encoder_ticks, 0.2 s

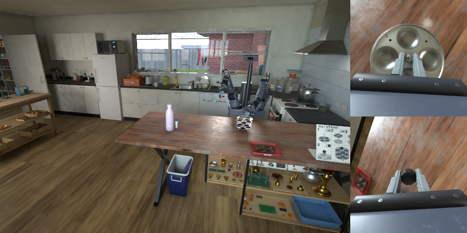R joints 33 2 28 93 -37 51 -113, 502 -391 353, 54 -23 -81, -78 -49 -38, 30. L joints -35 56 -21 74 38 37 113, 600 -107 151, 27 -53 -80, -89 -46 0, 17. Torso joints 593. Base. Camera 2734 -516 894, -92 -17 -34, -18 98 0
2423,2071,2369,3109,1629,2625,766,30,1649,2681,1810,2892,2479,2470,3329,17,593,0,0,2048

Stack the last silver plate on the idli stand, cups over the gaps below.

2377,2131,2399,3087,1607,2682,737,0,1650,2681,1811,2892,2479,2470,3328,42,593,0,0,2048
